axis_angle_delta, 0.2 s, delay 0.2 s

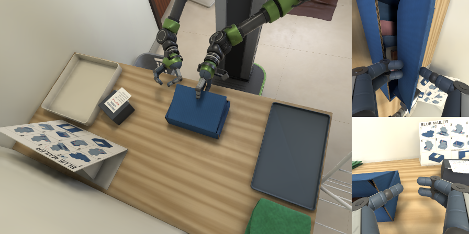R 470 -178 105, 99 1 -17, 1 -100 0, 26, tips 0 -22 130, 12 21 130, -12 22 130. L 482 -6 103, 76 -9 -64, 65 0 76, 28, tips 0 24 129, 12 -21 128, -12 -21 131. Base. Camera 850 205 884, -30 -31 -90, -38 90 -19

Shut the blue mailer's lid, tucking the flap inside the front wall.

right position: 0.1 -0.1 0.0; gripper: 2.6; thumb: 0.0 0.0 0.0; index: 0.0 0.1 0.0; middle: 0.0 0.0 0.0
left position: -1.2 0.0 -0.6; rotation: 0.00 0.93 0.36 9.7; gripper: 2.6; thumb: 0.0 -0.1 0.0; index: 0.0 0.1 0.0; middle: 0.0 0.1 0.0
base: 0.0 0.0 0.0
